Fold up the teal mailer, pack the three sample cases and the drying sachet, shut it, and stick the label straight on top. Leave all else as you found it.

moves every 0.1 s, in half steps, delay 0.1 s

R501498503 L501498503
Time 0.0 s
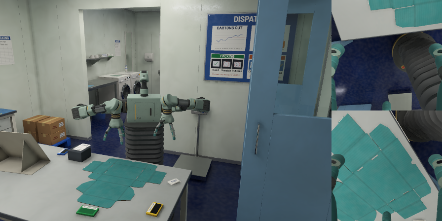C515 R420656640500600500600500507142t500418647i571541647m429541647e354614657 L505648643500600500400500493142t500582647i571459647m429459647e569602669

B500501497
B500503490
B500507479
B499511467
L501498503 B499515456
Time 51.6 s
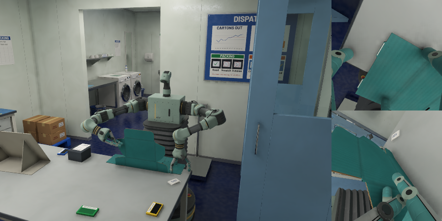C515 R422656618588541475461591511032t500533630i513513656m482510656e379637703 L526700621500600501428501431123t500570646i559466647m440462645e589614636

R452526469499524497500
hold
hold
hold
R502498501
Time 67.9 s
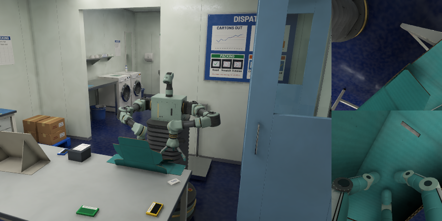C515 R460699637500600499529501596029t500477647i519510646m481511646e423627695 L515696653496600498579502438142t500609627i595445629m406444629e586624656

Lm493501494
Rt500497502 L499510497
Ri506507504m493507504 Lm493502494
L500508500
L504496510
Rt500497501 L508484523m492502494
Rt500498501 L514474538
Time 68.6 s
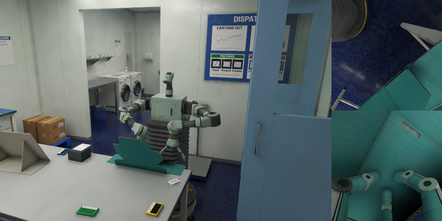C515 R460699637500600500529500596029t500477647i519511647m481511647e423627695 L515696654497600498579501439142t500609627i595445629m405446629e586624656

L516472550
Rm494506503 L519476558m494499494
L520482562
Ri506506503 L519494564
Rt500498501 L517504563m495497494
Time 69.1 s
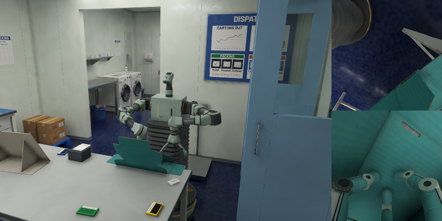C515 R460699636500600500529500596029t500477647i519511647m481511647e423627695 L519692665500600499580500440142t500609627i595445629m403449629e587621657

L516516561
Rt500499500 L516522556m495496494
Ri506506502 L511518541m500496498
Lm502496500
hold
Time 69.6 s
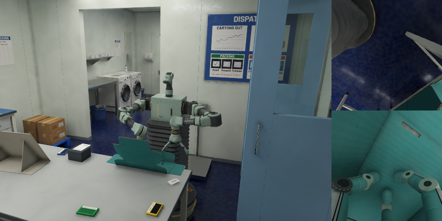C515 R460699636500600500529500596029t500477647i519511647m481511647e423627695 L521695673500600500580500440142t500609627i595445629m404446629e588624657

hold
Rm494505502 L499500502
hold
L502496501
Rt500500501m494505503 L522482505500504500500
L548462505502506501500e554468522
L575444492502510501500
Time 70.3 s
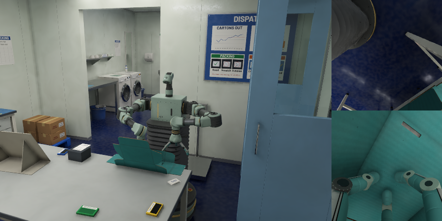C515 R460699636500600499529501596029t500478647i520512646m481512646e423627695 L523694674500600500580500440142t500609627i595445629m404445628e591623658

Ri505505503m495504503 L596432472502514501500
Rt500499500 L602432447500518500500
Ri505504503m495503503 L600436425500522500500
L584450401500528500500
L568464383501534498500
